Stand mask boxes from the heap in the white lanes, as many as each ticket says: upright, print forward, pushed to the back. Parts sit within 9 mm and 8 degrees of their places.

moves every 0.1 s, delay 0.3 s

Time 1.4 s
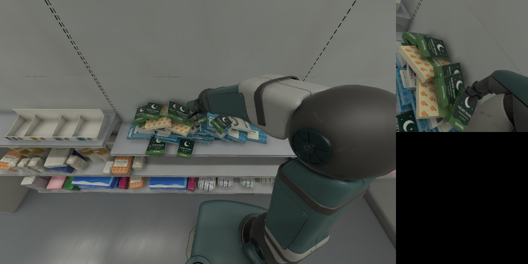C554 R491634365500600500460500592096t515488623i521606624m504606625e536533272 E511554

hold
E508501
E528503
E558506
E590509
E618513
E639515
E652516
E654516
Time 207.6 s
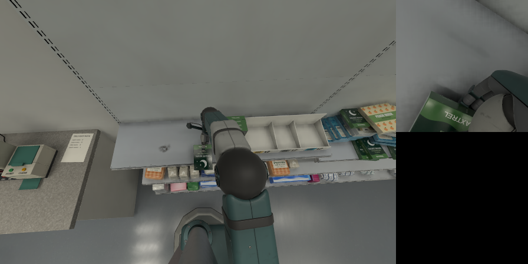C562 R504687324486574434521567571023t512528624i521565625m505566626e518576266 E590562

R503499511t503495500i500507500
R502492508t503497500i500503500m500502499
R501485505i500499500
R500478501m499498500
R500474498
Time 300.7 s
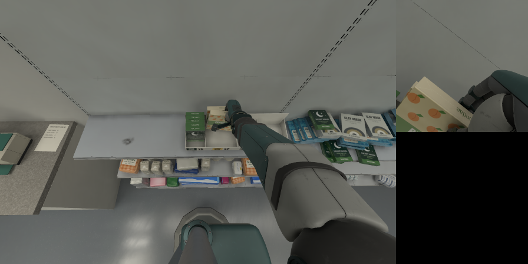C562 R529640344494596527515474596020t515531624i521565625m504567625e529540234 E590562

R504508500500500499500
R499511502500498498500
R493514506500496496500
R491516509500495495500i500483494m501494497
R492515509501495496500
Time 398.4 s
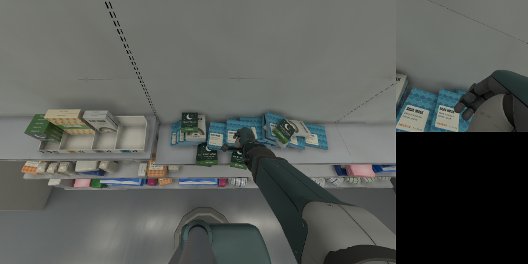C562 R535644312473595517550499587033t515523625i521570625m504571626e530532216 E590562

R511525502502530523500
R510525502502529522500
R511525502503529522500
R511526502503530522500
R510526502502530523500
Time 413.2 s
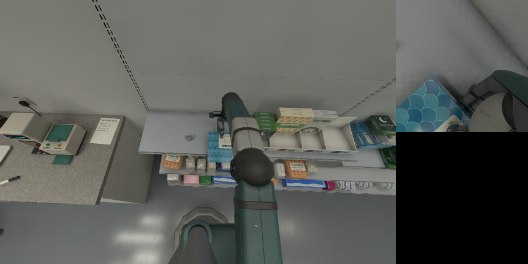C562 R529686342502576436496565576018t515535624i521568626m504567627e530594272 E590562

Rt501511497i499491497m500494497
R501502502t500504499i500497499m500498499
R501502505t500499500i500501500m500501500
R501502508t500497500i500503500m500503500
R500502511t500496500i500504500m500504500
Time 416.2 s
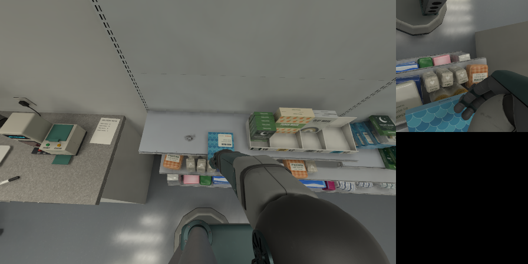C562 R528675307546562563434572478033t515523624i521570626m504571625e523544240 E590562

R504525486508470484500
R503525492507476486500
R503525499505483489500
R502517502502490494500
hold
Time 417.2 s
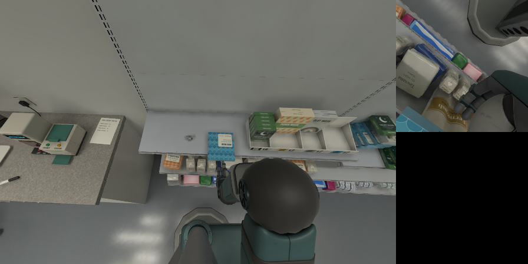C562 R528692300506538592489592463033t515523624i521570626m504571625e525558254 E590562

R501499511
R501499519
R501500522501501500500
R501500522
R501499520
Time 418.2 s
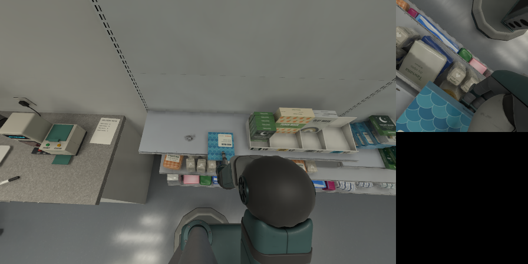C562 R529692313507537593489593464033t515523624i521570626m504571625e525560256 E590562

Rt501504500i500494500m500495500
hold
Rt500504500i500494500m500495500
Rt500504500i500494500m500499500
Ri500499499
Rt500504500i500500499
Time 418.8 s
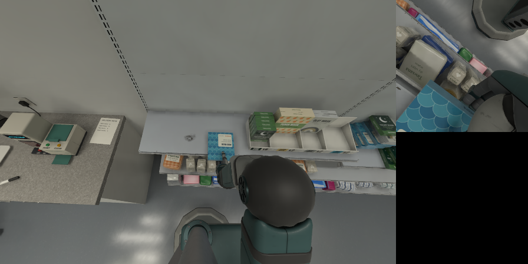C562 R529692314507537593489593464024t515527624i521565626m504567626e525560256 E590562

Rt500504500
Rt500504500
Rt500504500i499500500
Rt500505499i499496499m500496499
Rt501514495i499489497m500493498
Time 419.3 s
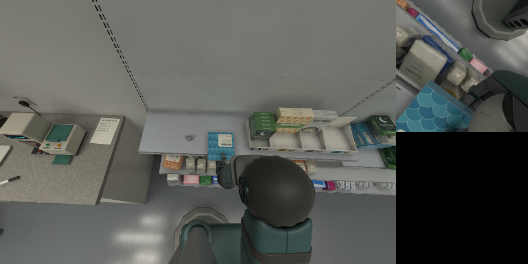C562 R529692314507537593489593464019t515531624i522565625m504567626e525560256 E590562

Rt503523491i499483494m500490496
R500493499497501500500t503523490
R499478497490502501500t503523491i500483494m500490496
R498466497485507504500
R497461499483517508500
R497462502483526510500i499485495
R497464506484531509500
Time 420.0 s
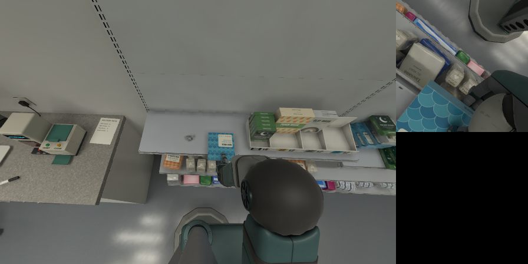C562 R529688313508543590487590458014t515535624i521563625m504565625e525555252 E590562

R497467507486533508500
R497470506488534506500
R497473506491535505500
R498478506495536505500t503524490m501493498
R498482505498536504500
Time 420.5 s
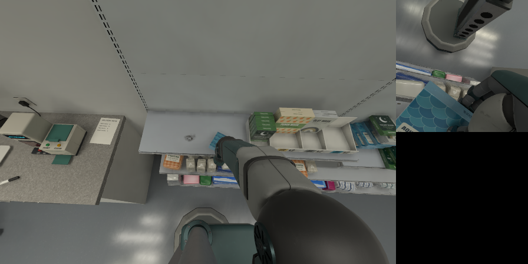C562 R529670313535569563452571449013t515534624i522561625m504563625e524545241 E590562

R499483505499537504500
R500484505500537504500
R500485505500536504500
R500485505500536504500
R501485505500536504500
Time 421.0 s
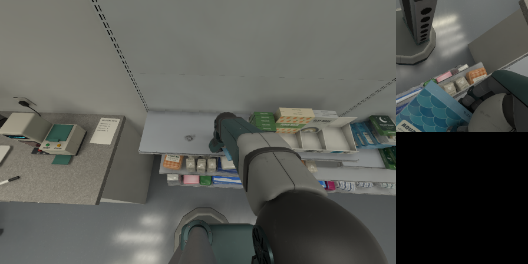C562 R528658315559579519421561492013t515534624i522561625m505563625e524545241 E590562

R502485505501537504500
R503485505502537504500
R503485504504535504500
R502485502508534505500
R502486501513533506500
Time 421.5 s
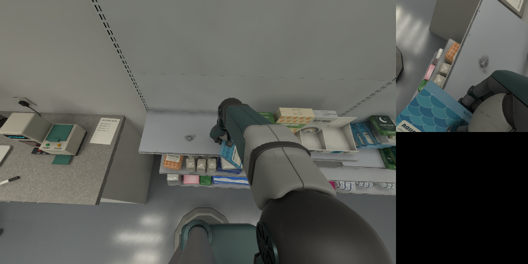C562 R528650316552583480430555546013t515534624i522561625m505563625e526545241 E590562

R503486500518530507500
R503487499521528508500
R503487499522527510500
R503488499522526512500
R503489499521524513500
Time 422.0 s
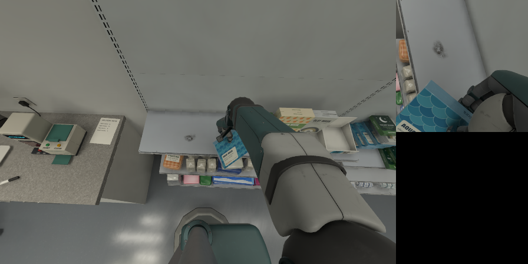C562 R529644317529592473463537585013t515534624i522561625m505563625e527539232 E590562

R503491499516518511500
R502495499508509506500
hold
hold
hold
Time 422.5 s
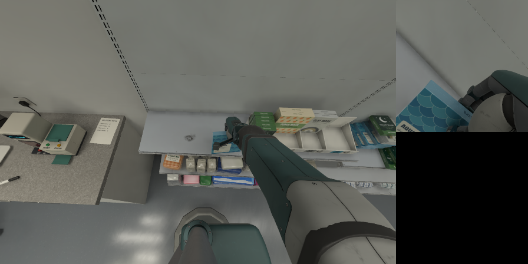C562 R529638318500600504504495600013t515534624i522561625m505563625e528532218 E590562

B501500500
B505500500
B512500500
B520500499
B527500498
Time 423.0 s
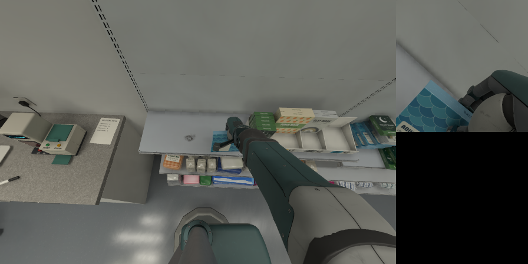C562 R529638318500600505505495600013t515534624i522562625m505563625e529532218 E590562

B534500498
B540500498
B546500498
B551500497
B557500497
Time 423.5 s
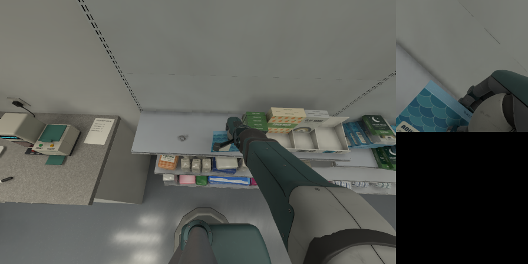C562 R529638318500600505505495600013t515534624i522562625m505563625e531532218 E590562

B561500497
B565500497
B568500496
B569500496
B571500496
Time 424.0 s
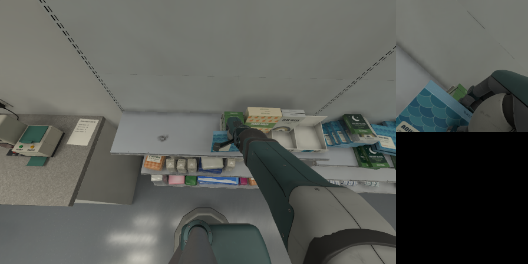C562 R529638318500600505505495600013t515534624i522562625m505563625e532532218 E590562

B572500496
B572500496
B571500496
B570500497
B567500497
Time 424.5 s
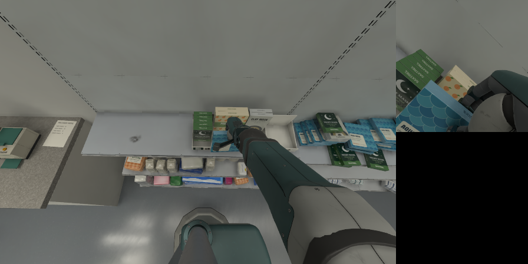C562 R529638318500600505505495600013t515534624i522562625m505563625e532532218 E590562

B564499497
B561499496
B557500498
B551500500
B546500498
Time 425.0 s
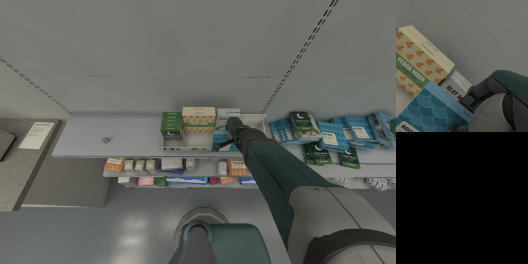C562 R529638318500600505505495600013t515534624i522562625m505563625e531532218 E590562

B540500498
B533500498
B526500499
B520500499
B513500499
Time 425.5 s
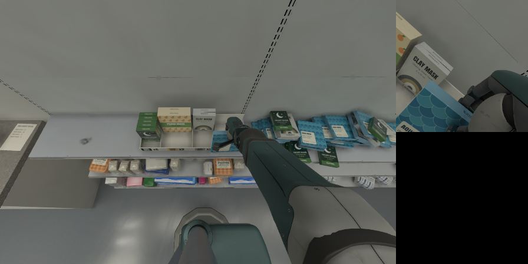C562 R529638318500600505505495600013t515534624i522562625m505563625e529532218 E590562

hold
hold
hold
hold
hold
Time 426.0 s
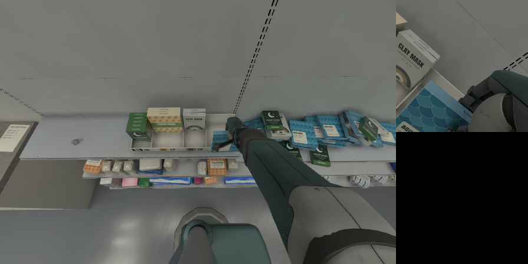C562 R529638318500600505505495600013t515534624i522562625m505563625e527532218 E590562

R500501513502500500500
R498503527505499500500
R497505535506499500500
R497505537506500500500
R498504537507500501500
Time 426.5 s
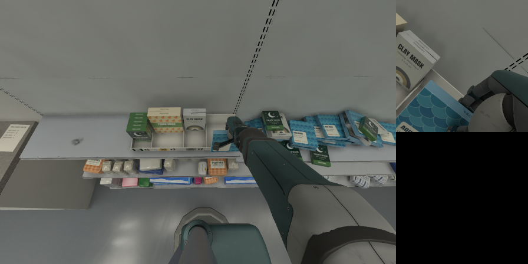C562 R529638320500600506504494600013t515535624i522562625m505564625e528533220 E590562

R499503536506501501500
R501502536504503503500
R503501536502505505500t504523490
R505500530501506505500
R504499523501505505500
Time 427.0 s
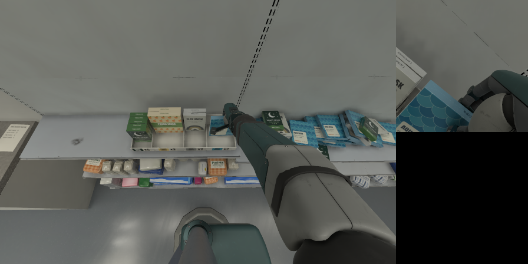C562 R528641340499599516505484599013t515535624i522562625m505564625e528540234 E590562

R502498512
R501498503501501501500
hold
hold
hold
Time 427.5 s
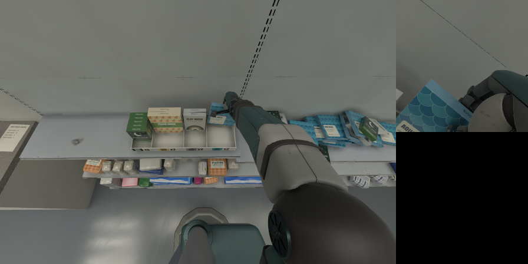C562 R529641355493598518514483598013t516535624i522562625m505563625e529546243 E590562

hold
R499508500502500500500
R500515501504500500500
R504513500503501500500
R507508500
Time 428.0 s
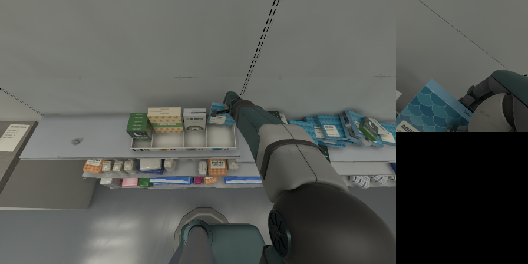C562 R529642355493598519514482597013t516535624i522562625m505563625e529547243 E590562

R504508501500500499500
R499510502500498498500
R495512504500496497500
R493514505500495496500
R493515506500495496500
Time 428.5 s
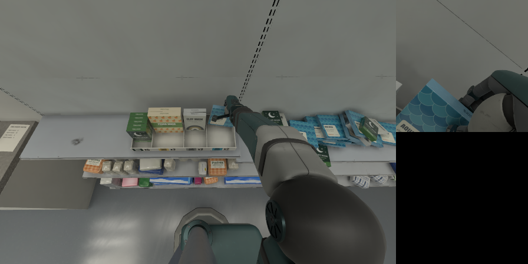C562 R531648356494597522514479597013t516535624i522562625m505563625e530550247 E590562

R494514507500496496500
R495512506500497497500
R496510504500498498500
R498505502t502523491i499484494
hold
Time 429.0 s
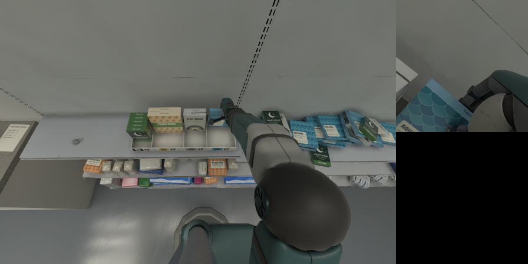C562 R528656359499598521505479598013t516535624i522562625m505563625e529555252 E590562

hold
Rt501512496i499492497m500497499
Rt500501500i499500500m500500501
Rt500498500i500502500m500502500
Rt500496500i500504500m500504500
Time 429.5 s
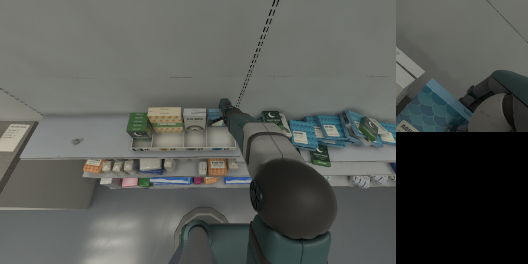C562 R527658360500598522503478598013t516535624i522562625m505563625e528556253 E590562

Rt500496500m500504499
hold
Rt500497500m500500499
Rm500499500
R500496500
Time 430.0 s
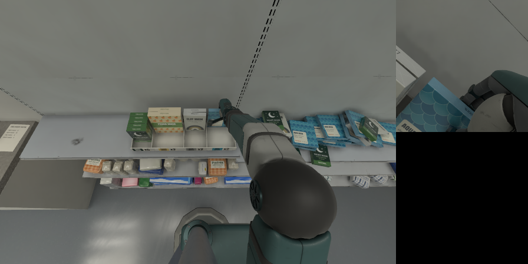C562 R527658360500598521503479598023t516530624i522567625m505568625e528556253 E590562

R500490500t500499500
R500483500t500499500
R500478501
R500478496
R501483486
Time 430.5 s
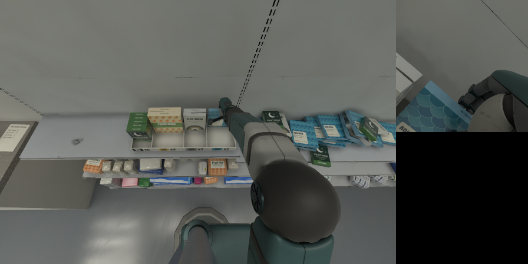C562 R527655360500598521504479598025t516528624i522567625m505568625e528554251 E590562

R502487473t500499500
R504488463499501500500
R507487456
R508487451498501500500
R509487448497502500500
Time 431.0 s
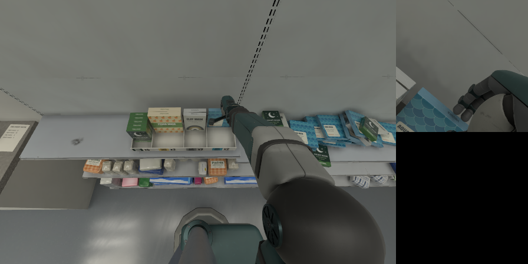C562 R528646352500598522504478598025t516527624i522567625m505567625e528548244 E590562

R510487447497502500500
R510487448497502499500
R509487450497502500500
R508489454498502500500
R508490459498502500500
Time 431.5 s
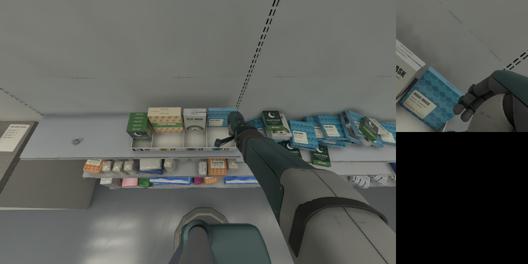C562 R533638322501598518507482598026t516527624i522567625m505567625e529533219 E590562

R506493471498502500500
R503497487
hold
hold
hold
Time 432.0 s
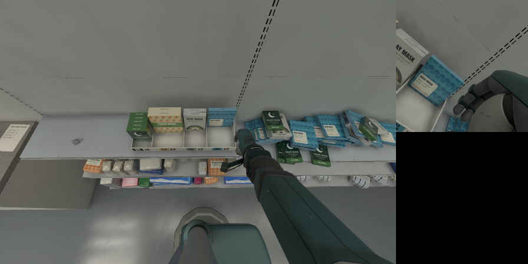C562 R536634305502599516511484598026t516527624i522567625m505567625e528528203 E590562

B502500500
B508500500
B517500500
B527500501
B535500501
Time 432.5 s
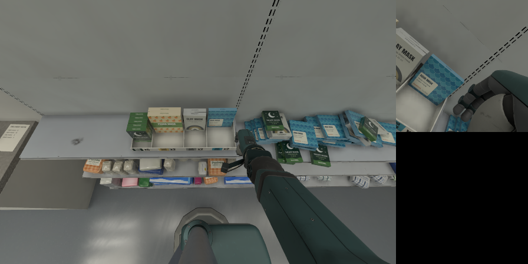C562 R536634305502599516511484598026t516527624i522567625m505567625e529528203 E590562

B543500501
B550500501
R501500500 B556500502
B561500502
B565500502
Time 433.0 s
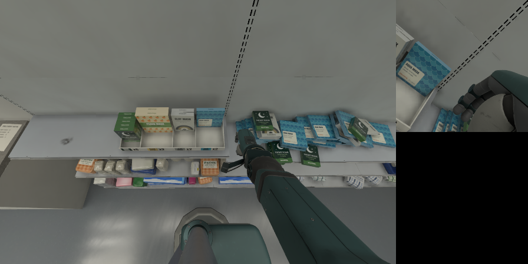C562 R536634305502599516511484598026t516527624i522567625m505567625e529528202 E590562

B568500503
B569500503
B569500502
B568500502
B566500503
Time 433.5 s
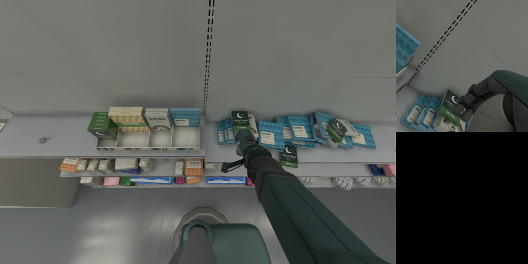C562 R536634305502599516511484598026t516527624i522567625m505567625e528528202 E590562

B564500503
B559500502
B553500502
B546500501
B540500501
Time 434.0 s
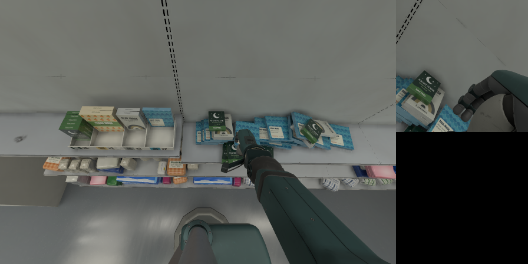C562 R536634305502599516511484598026t516527624i522567625m505567625e528528202 E590562

B532500501
B523500501
B514500500
hold
hold
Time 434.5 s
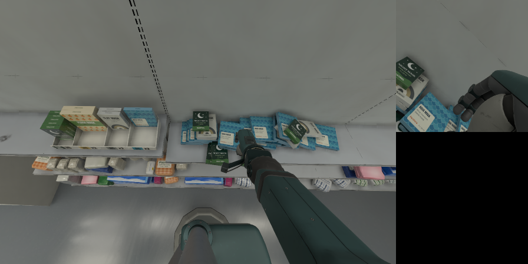C562 R536634305501599516511484598026t516527624i522567625m505567625e526528202 E590562

hold
hold
hold
hold
hold
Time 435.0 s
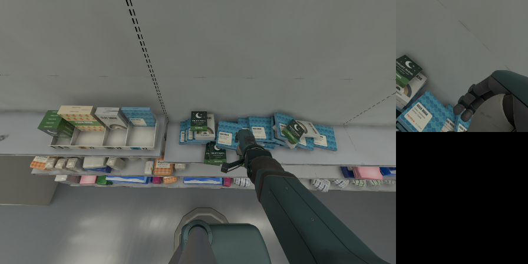C562 R536634305502599516511484598026t516527624i522567625m505567625e529528202 E590562

R499501500500499499500t500498500i499502500m500502500
R500506502498493494500t500496500i499503500m500503500
R499513504496486487500i500503500
R498519507495479482500
R497523508494475478500
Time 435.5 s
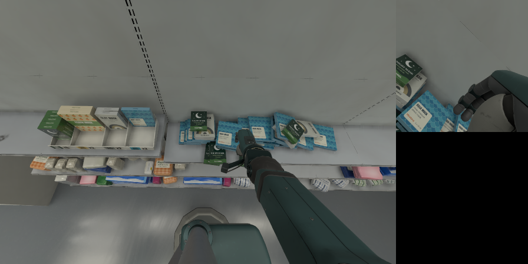C562 R536635305505599515506485599029t515525624i521569625m505569625e528528204 E590562

R497525507494473477500
R497526506494472477500
R497526506494471477500
R498525507495471478500
R498526506495471478500
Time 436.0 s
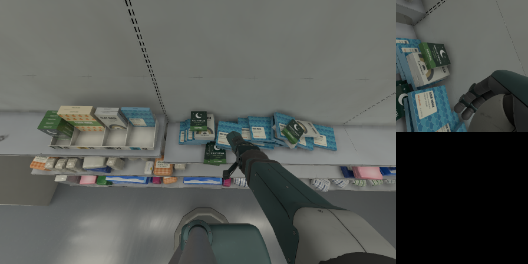C562 R536646308533593513463500593033t515523624i521570625m505570625e529531214 E590562

R499526505495470478500
R499527505495470479500
R499527505495470479500
R500526505496469479500
R501527505496469480500
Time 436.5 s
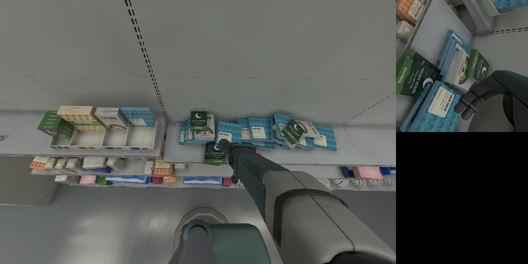C562 R537660312558576531426532559033t515523624i521570625m505570625e528537228 E590562

R501527505495469480500
R501527505495469480500
R502527505495469481500
R503527505495469481500
R503527505495468482500
